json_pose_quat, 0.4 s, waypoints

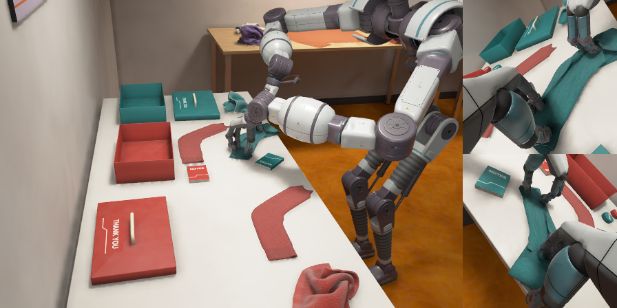R 556 -151 37, -20 -6 -98, 94 27 -21, 69, tips 21 13 153, 30 103 155, 5 102 154. L 736 10 24, 1 -2 -100, -37 93 -2, 34, tips 22 -31 154, 30 -86 155, 6 -86 155. Base. Camera 1267 1401 789, -29 -83 -47, -95 32 2
{"right": {"position": [0.556, -0.151, 0.037], "rotation": [0.063, -0.596, -0.796, 0.085], "gripper": 0.069, "thumb": [0.021, 0.013, 0.153], "index": [0.030, 0.103, 0.155], "middle": [0.005, 0.102, 0.154]}, "left": {"position": [0.736, 0.010, 0.024], "rotation": [0.004, -0.190, 0.982, -0.010], "gripper": 0.034, "thumb": [0.022, -0.031, 0.154], "index": [0.030, -0.086, 0.155], "middle": [0.006, -0.086, 0.155]}, "base": [0.000, 0.000, 0.000]}

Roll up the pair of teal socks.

{"right": {"position": [0.543, -0.156, 0.037], "rotation": [0.064, -0.597, -0.795, 0.087], "gripper": 0.066, "index": [0.029, 0.099, 0.155]}, "left": {"position": [0.736, 0.011, 0.022], "rotation": [0.004, -0.190, 0.982, -0.009], "gripper": 0.037, "thumb": [0.021, -0.028, 0.154], "index": [0.030, -0.085, 0.154], "middle": [0.006, -0.086, 0.154]}}
